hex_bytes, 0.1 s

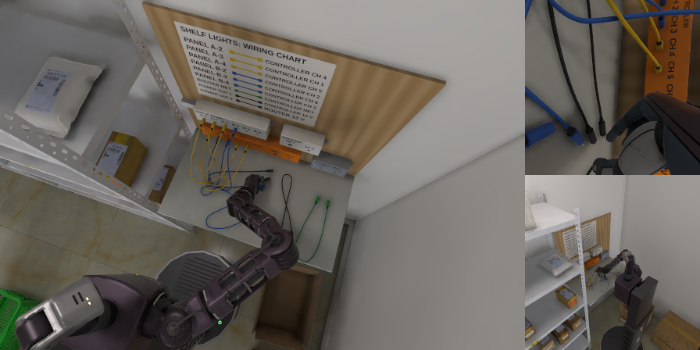R 6 1074 329, 66 73 14, -22 1 98, 12, tips 13 22 104, 13 56 105, 5 36 62, -8 34 56, -18 33 50. Base. Camera 1977, 1 94 33, 100 -1 0

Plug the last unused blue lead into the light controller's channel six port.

81A8048197777DA784D9B800800800800800800800800800800800800800800800800800800
